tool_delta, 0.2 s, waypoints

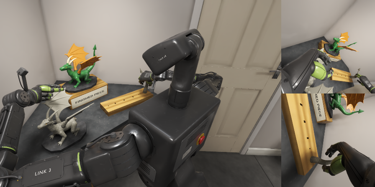R 87 643 1092, 16 79 59, -92 -10 38, 35, tips 15 22 124, 24 72 125, 6 72 125, -10 40 67, -22 39 60. L -345 487 726, 71 29 65, 71 -29 -64, 21, tips 16 -28 124, 24 -65 125, 7 -65 125, -10 -40 66, -22 -39 60. Base. Camera 771, 4 55 83, 100 -8 0

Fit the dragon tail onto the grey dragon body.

R500500525500499500498t500504499i500500500m500500500l501500499 L500500500500500500501t500500500i500499500m500500500r500500500l500500500 B500500500
